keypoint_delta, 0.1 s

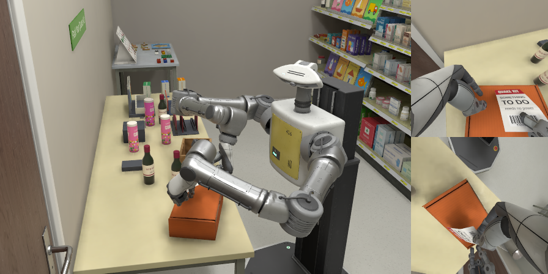R -10 735 1300, -80 51 -32, 57 82 -9, 0, tips 17 41 134, 18 53 135, 7 49 68, -11 47 60. L -71 768 1228, 24 85 48, 92 -36 17, 5, tips 16 -36 134, 17 -67 137, 7 -47 80, -11 -44 71. Base. Camera 907, 0 41 91, 100 1 0

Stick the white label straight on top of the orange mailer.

R499500501500500499501500499t501504499i501497499m500499503r500499502 L500500500496501499504498501t500500500i500500500r500500500 B500500500
